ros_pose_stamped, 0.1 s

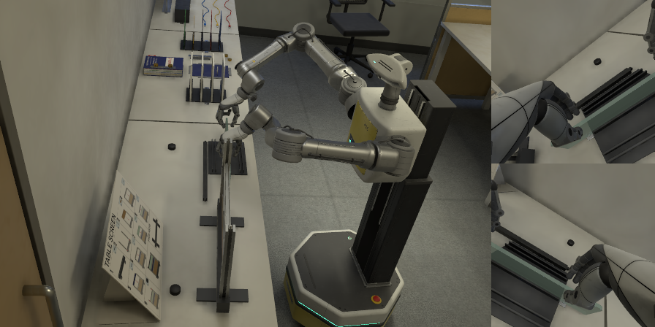R 586 -374 111, -2 12 -99, 100 -9 -4, 22, tips 15 32 134, 26 69 136, 7 70 136, -11 44 71. L 606 -150 110, -4 0 -100, -100 9 4, 22, tips 15 -31 134, 25 -70 136, 7 -70 135, -11 -43 72. Base. Camera 894 1442 1317, -17 -77 -61, -98 15 9
right_pose: {position: {x: 0.5858, y: -0.3740, z: 0.1111}, orientation: {x: -0.737, y: -0.673, z: -0.031, w: 0.052}}
right_gripper: {position: 0.0217}
right_thumb: {thumb_x: 0.0154, thumb_y: 0.0317, thumb_z: 0.1342}
right_index: {index_x: 0.0258, index_y: 0.0693, index_z: 0.1356}
right_middle: {middle_x: 0.0072, middle_y: 0.0698, middle_z: 0.1358}
right_ring: {ring_x: -0.0108, ring_y: 0.0437, ring_z: 0.0713}
left_pose: {position: {x: 0.6063, y: -0.1501, z: 0.1104}, orientation: {x: 0.676, y: -0.737, z: -0.014, w: 0.014}}
left_gripper: {position: 0.0225}
left_thumb: {thumb_x: 0.0154, thumb_y: -0.0312, thumb_z: 0.1339}
left_index: {index_x: 0.0253, index_y: -0.0699, index_z: 0.1355}
left_middle: {middle_x: 0.0070, middle_y: -0.0697, middle_z: 0.1353}
left_ring: {ring_x: -0.0111, ring_y: -0.0434, ring_z: 0.0717}
base: {forward: 0.0000, left: 0.0000, turn_left: 0.000}

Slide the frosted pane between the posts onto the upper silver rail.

right_pose: {position: {x: 0.5868, y: -0.3717, z: 0.0900}, orientation: {x: -0.737, y: -0.673, z: -0.027, w: 0.054}}
right_gripper: {position: 0.0157}
right_thumb: {thumb_x: 0.0159, thumb_y: 0.0352, thumb_z: 0.1342}
right_index: {index_x: 0.0258, index_y: 0.0648, index_z: 0.1356}
right_middle: {middle_x: 0.0072, middle_y: 0.0653, middle_z: 0.1358}
right_ring: {ring_x: -0.0107, ring_y: 0.0437, ring_z: 0.0715}
left_pose: {position: {x: 0.6062, y: -0.1479, z: 0.0911}, orientation: {x: 0.676, y: -0.737, z: -0.011, w: 0.016}}
left_gripper: {position: 0.0184}
left_thumb: {thumb_x: 0.0159, thumb_y: -0.0337, thumb_z: 0.1344}
left_index: {index_x: 0.0253, index_y: -0.0664, index_z: 0.1355}
left_middle: {middle_x: 0.0070, middle_y: -0.0662, middle_z: 0.1353}
left_ring: {ring_x: -0.0111, ring_y: -0.0434, ring_z: 0.0718}
base: {forward: -0.0001, left: 0.0001, turn_left: 0.000}
